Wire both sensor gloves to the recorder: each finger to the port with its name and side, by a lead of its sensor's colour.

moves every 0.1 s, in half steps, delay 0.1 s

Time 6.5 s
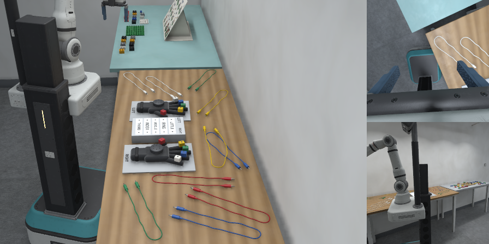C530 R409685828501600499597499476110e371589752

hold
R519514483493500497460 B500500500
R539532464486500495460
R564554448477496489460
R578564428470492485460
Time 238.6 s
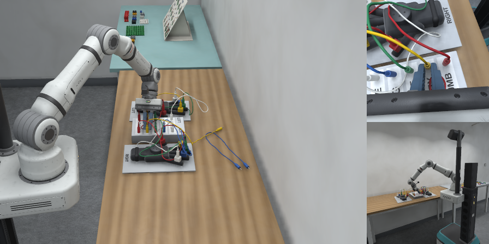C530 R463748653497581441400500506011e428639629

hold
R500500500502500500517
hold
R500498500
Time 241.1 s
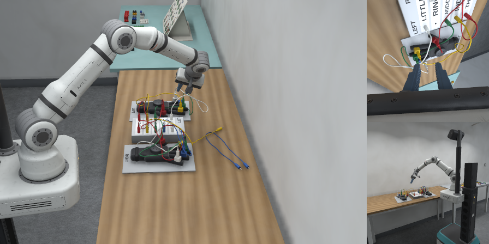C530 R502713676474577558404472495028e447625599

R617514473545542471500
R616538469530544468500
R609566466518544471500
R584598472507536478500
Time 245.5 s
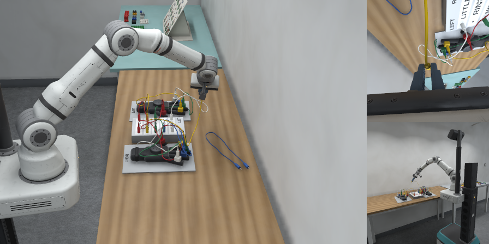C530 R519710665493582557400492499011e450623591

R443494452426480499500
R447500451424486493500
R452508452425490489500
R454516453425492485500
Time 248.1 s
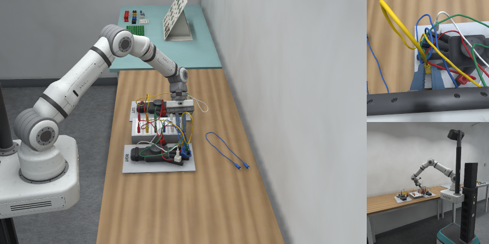C530 R500739633509581443401502488011e442634615

R500510500
R500512500
R500512500
R500512500
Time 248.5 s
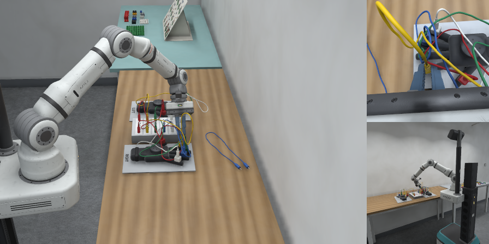C530 R500741633509581443401502488011e443635616

R500510500
R500510500
R498512500
R500516500
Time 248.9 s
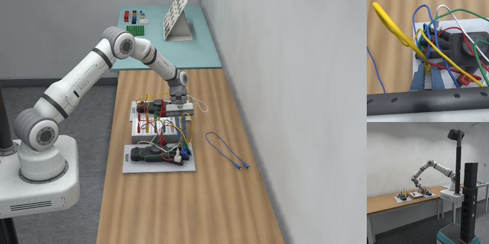C530 R500743633509581443401503488011e443637616

R500516500
R500516500
R500520500
R500524500
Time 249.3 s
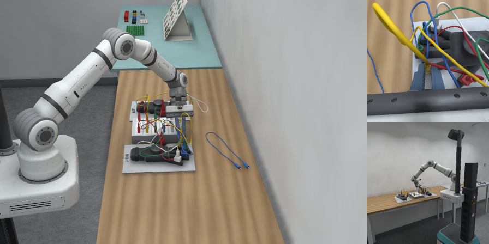C530 R500745633509581442401503488011e443638617

R500522500
R500526500
R500530498
R500530498
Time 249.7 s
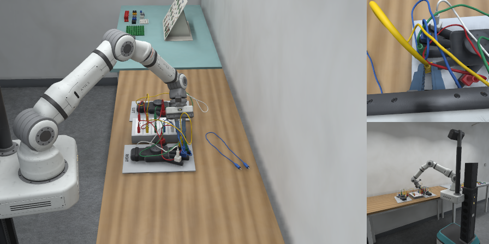C530 R500746633510581442401503488011e444639617

R502502501500500500500
R500500500
hold
R500500500504500499500
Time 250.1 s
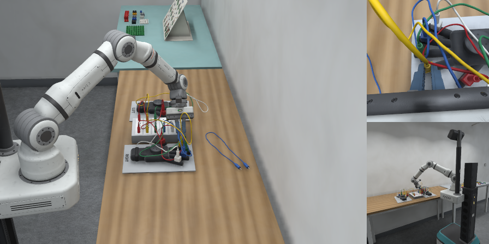C530 R500747633509580441401502487011e444640618

hold
hold
R500500500500500500517
R500500498
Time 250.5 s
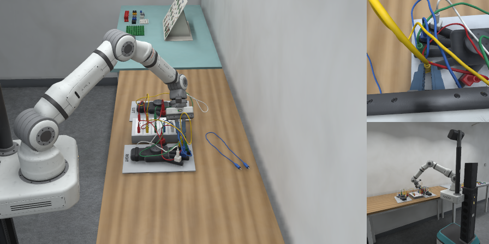C530 R500747633509581442401502488011e444639617

hold
hold
R498498500
R496484511
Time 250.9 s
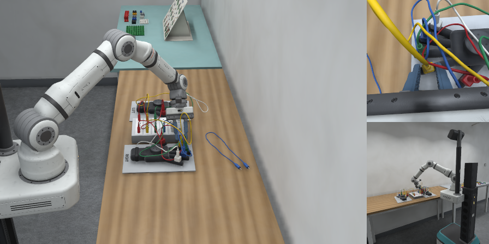C530 R500747633509581442401502488028e444639617

R495466524
R493442541
R490422556
R496410561501488504500
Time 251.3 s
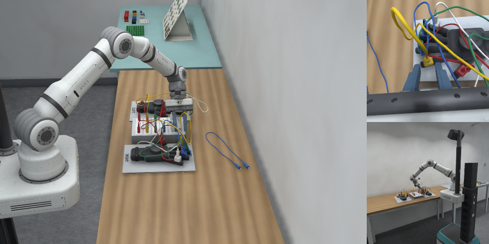C530 R499738640509581442401502488028e442637618

R503408557500472510500
R519418539498452517500
R536432520493438522500
R547450497488432527500
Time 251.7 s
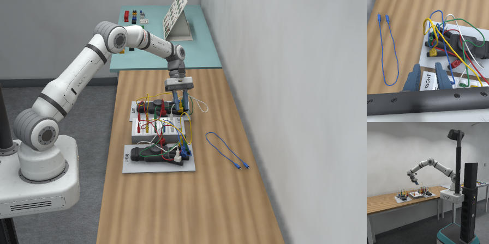C530 R501719650516582445408493462028e437633619

R553468481483432531500
R553482473479432534500
R550492470475434535500
R548496466473436535500
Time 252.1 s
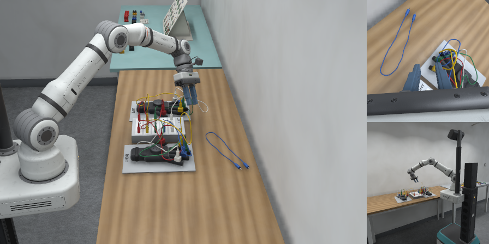C530 R512713646524580445441467426028e438631616

R544498467471436535500
R544498467472436537500
R542500468470438538500
R541500466468440538500
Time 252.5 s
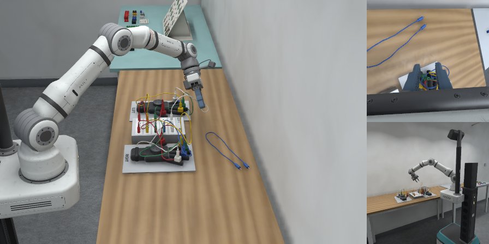C530 R522712639529575441492441420028e442633614

R540502468466440539500
R540500468466442541500
R540500468466444541500
R542502468467444543500
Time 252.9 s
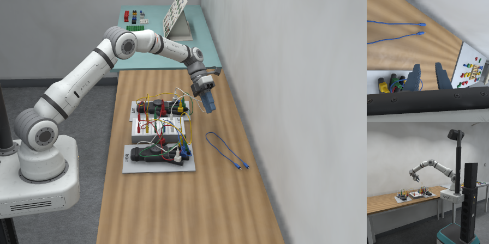C530 R530713631533570437543429444028e445635612

R542506468465444543500
R542512468463446544500
R540518468463448544500
R540524468462448546500
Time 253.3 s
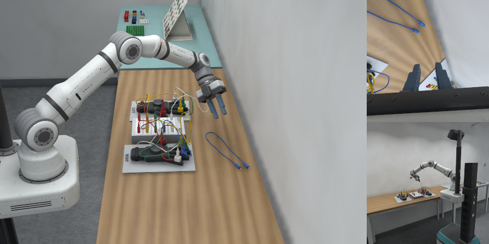C530 R539715624537565434579441486028e450639610

R538530469462450546500
R533542474462452546500
R529550477462454548500
R524570480467460543500
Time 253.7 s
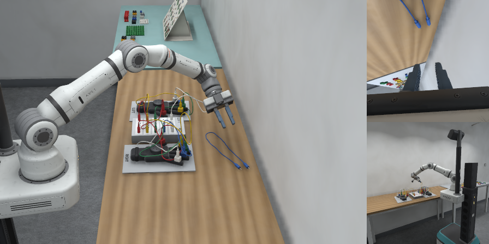C530 R547722618539560430592475530028e455646610

R517588486475470533500
R508596492484482518500
R503590497
R500572500
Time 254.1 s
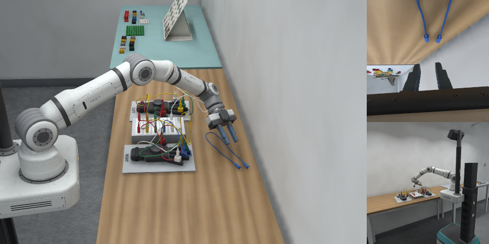C530 R550741615540556428587501549028e460659611

R500550500
R500526500
hold
hold
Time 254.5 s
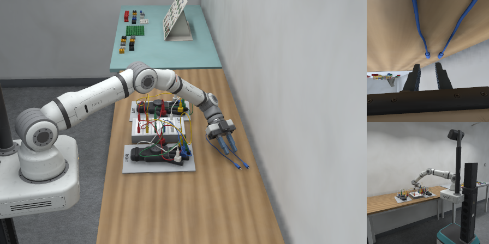C530 R550750615540556428587500549028e462667612

hold
hold
R507508486
R515518470
R523526460500498502500
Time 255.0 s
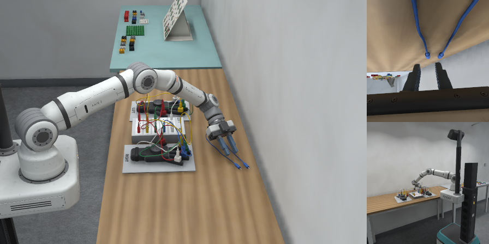C530 R551751613540556428587500549028e462668612

R524528462
R516526472
R510522481
R504514491
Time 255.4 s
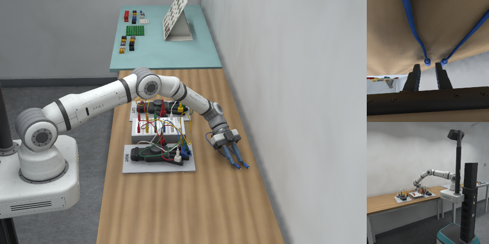C530 R555757606540557428587501550028e466671608

R501508498500500498472
hold
hold
R500500500
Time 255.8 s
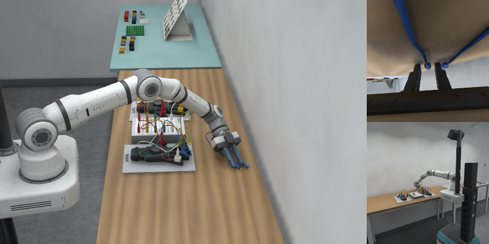C530 R556759606541556428587500550021e466673608

hold
hold
hold
hold
R500478498
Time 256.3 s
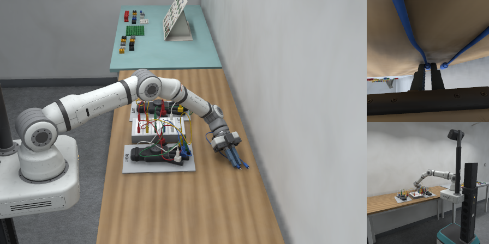C530 R556759606541556428587500550010e466673608

R500454498
R500424500
R498406500
R497388503
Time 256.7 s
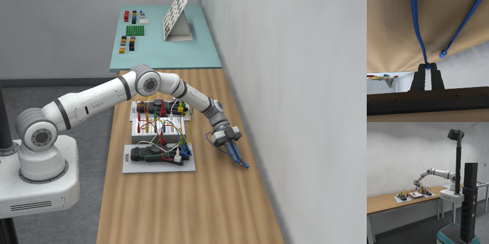C530 R556750605541556428587500550010e465666607

R490380509502500501500
R475384524516500507500
R456398541529500512500
R436424558539498518500
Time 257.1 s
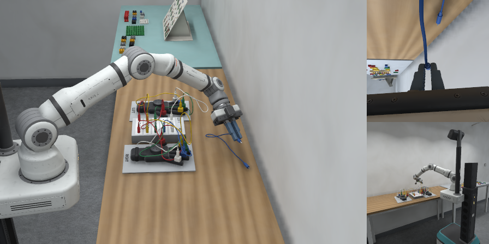C530 R553726608540561431587499550010e460647604

R421450574547496524500
R414474582550496527500
R411488583550496529500
R409496585552498531500
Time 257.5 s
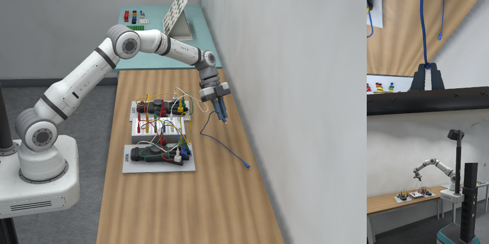C530 R538714623530584456586496551010e449628601

R409496587554498530500
R409494587556500528500
R409492587556502528500
R409492587555506526500
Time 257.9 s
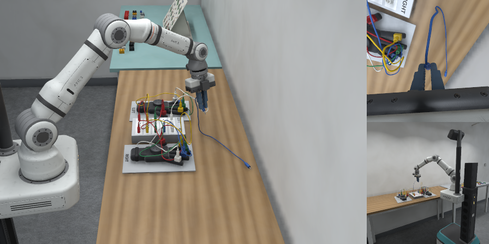C530 R518713641512599493586493550010e441618597

R409492587553508525500
R408492587549508523500
R406498588544508522500
R407518586538510522500
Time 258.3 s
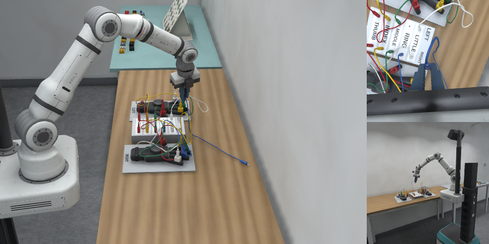C530 R499711660496595530590490543010e435612594

R414544578530512522500
R434578561520514522500
R456604539511514522500
R478606520505510513500
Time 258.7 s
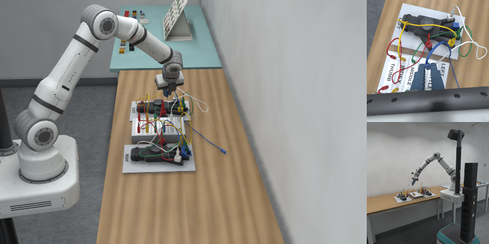C530 R481719677486585551594495534010e433613599

R491590506
R496566501
R500544498
R500522500
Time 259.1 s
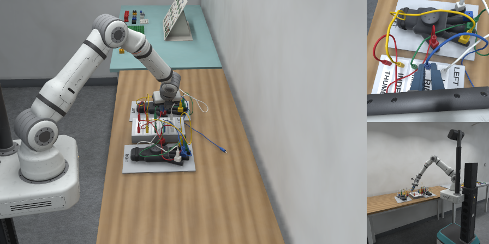C530 R478738680483582554596500530010e440623605

hold
hold
hold
R500502498
R501506498
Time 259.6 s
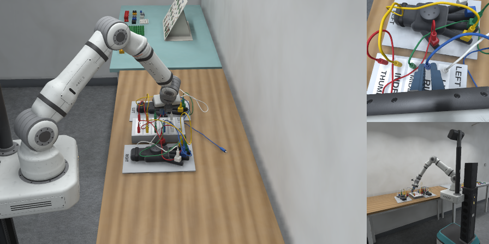C530 R478741680483582554596500530010e440624606

R502510500
R500510500
R500512500
R500512500
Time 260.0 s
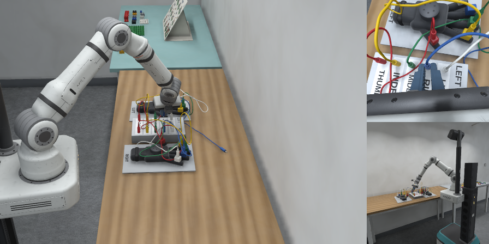C530 R479743680483582554596500530010e441625607

R500512500
R500510500
R500510500
R500512500
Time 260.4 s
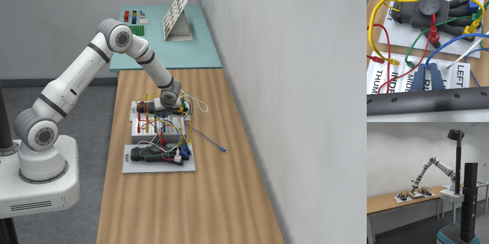C530 R479745680483582554595500530010e442627607

R500514500
R500514500
R500518500
R500522500
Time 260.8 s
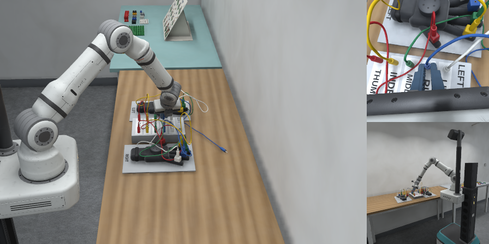C530 R479747680483582555595500530010e443628608

R500524500
R500520500
R500526500
R500530500
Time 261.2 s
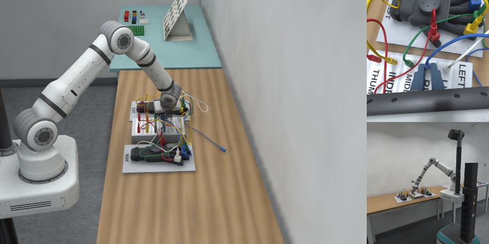C530 R479748680483581555595500530010e444629608

R502502501500500500500
R500500502498500500500
hold
hold
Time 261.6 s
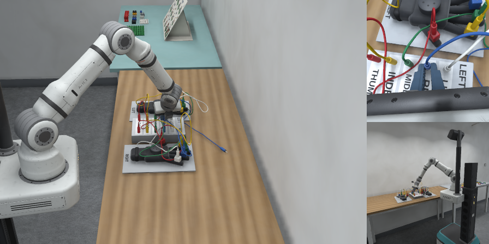C530 R479749680482581555595501530010e444629608

hold
hold
R500500500500500498518
R500498500498500499500
hold
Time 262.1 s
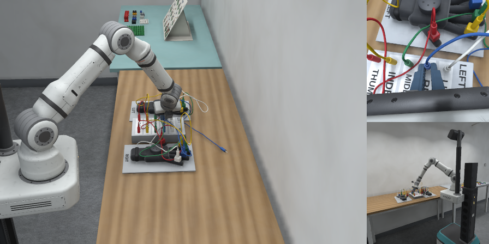C530 R479749680483582555595500530010e443629608

hold
hold
hold
hold
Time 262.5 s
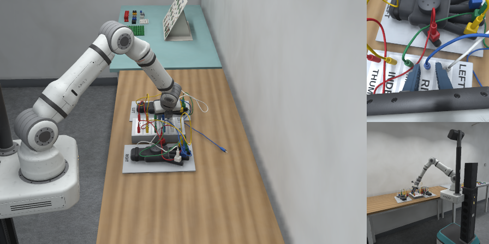C530 R479748680483582554595500530028e443629608

R502490491
R506472480
R511448467
R516430455
R522416444498496499500
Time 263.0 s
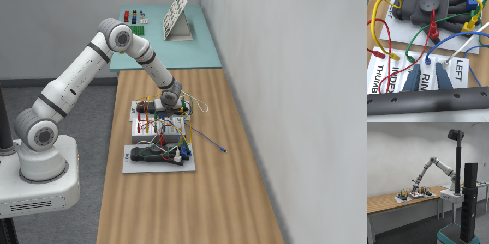C530 R480743676483582554595500530028e442625605

R532408437493490496500
R545412438481482490500
R560426441467474483500
R574448448454470478500
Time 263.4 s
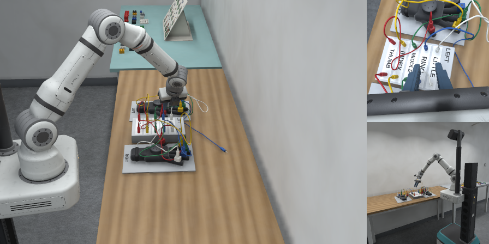C530 R486724663483586548593499537028e438614594

R585464458447472474500
R587480467441478469500
R588488473440484465500
R587496477440490463500
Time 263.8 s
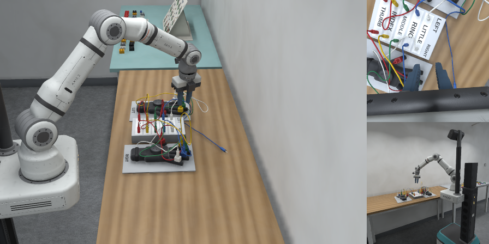C530 R503715652494599510584500554028e439617597

R588502479439494461500
R585514484441498458500
R581524485442500456500
R572540485442500454500
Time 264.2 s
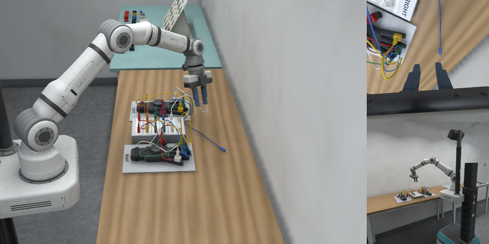C530 R522715647521592467582502558028e443630609

R563556487442500456500
R546580493455498465500
R528604496472498476500
R512608497485498487500
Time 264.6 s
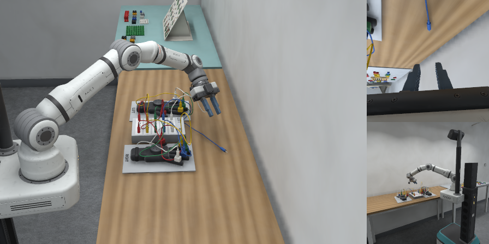C530 R535726644543564436582501557028e449652621

R502598500
R500574502
R500550500
R498530500
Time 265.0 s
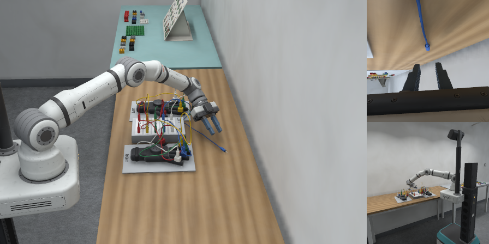C530 R537746644547557432582500557028e451669625

hold
R500502500
hold
hold
